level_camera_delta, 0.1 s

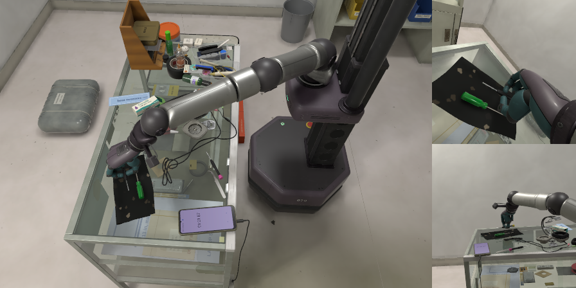R -282 851 492, -7 100 -2, -95 -7 -29, 0, tips 17 35 106, 19 56 108, 7 45 64, -10 41 57, -22 41 52. Camera 1631, 0 81 58, 100 0 0

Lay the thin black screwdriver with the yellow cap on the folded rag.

R500507500500501500500t501503498i501496498m500500500r500500500l500500500
